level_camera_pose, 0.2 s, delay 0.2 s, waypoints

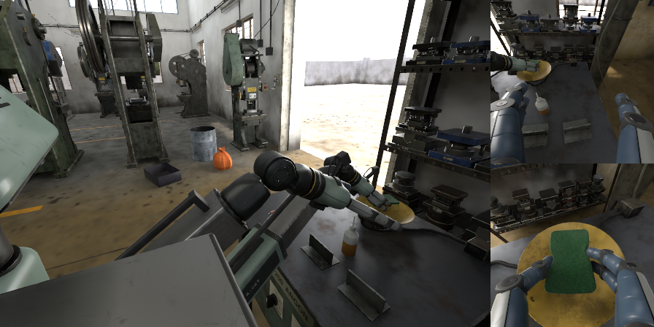R 488 457 734, 77 64 5, 7 0 -100, 48, tips 0 -35 146, 12 29 147, -12 31 147. L 255 277 432, 85 47 24, 27 0 -96, 126, tips 0 75 146, 12 -74 147, -12 -75 147. Camera 540, -1 37 93, 100 3 0
R622614434577564505507500400048t500500500i500500500m500500500 L564569358585547524527500404126t500500500i500500500m500500500

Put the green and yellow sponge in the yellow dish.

R624621434577564505506500400033t500505500i500498500m500496500
